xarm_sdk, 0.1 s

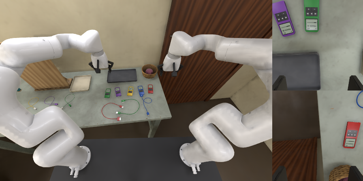R 536 -243 159, 0 0 -100, 0 100 0, 89. L 591 227 148, 0 0 -100, 0 100 0, 89. Camera -27 -2 699, 61 -1 -79, -2 -100 0
right.set_servo_cartesian([536.4, -242.7, 159.5, 180.0, 0.0, 180.0])
right.set_gripper_position(850)
left.set_servo_cartesian([591.0, 226.8, 147.8, 180.0, 0.0, -180.0])
left.set_gripper_position(850)

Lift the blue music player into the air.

right.set_gripper_position(468)
left.set_gripper_position(573)
